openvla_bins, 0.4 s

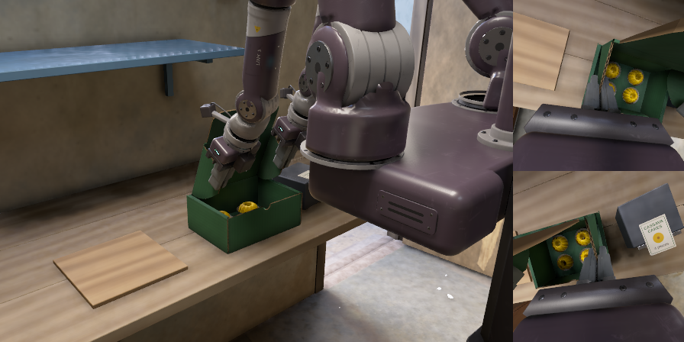R 60 -24 1135, -30 70 65, 81 -18 56, 7. L -81 21 1027, -37 65 66, 70 -28 66, 7. Base. Camera 538, 0 -93 -36

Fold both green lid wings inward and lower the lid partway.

134 143 129 140 117 132 0 133 150 125 125 139 129 0 128 128 128
